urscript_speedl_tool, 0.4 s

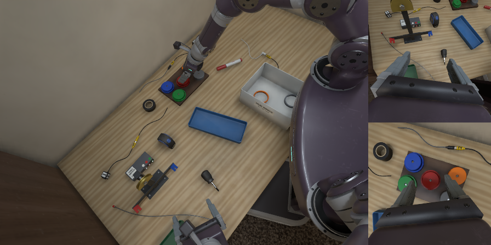R -105 759 612, -48 87 13, 25 0 97, 74. L -59 621 10, -31 73 61, 90 3 43, 94. Base. Camera 842, -12 90 42, 99 14 0

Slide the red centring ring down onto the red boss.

speedl(in_tool([-0.009, 0.000, -0.123, 0.00, 0.01, 0.00]), a=5) # right
rq_move(55) # right
speedl(in_tool([0.000, 0.000, 0.000, 0.00, 0.00, 0.00]), a=5) # left
rq_move(0) # left
set_base([0.000, 0.000, 0.000])
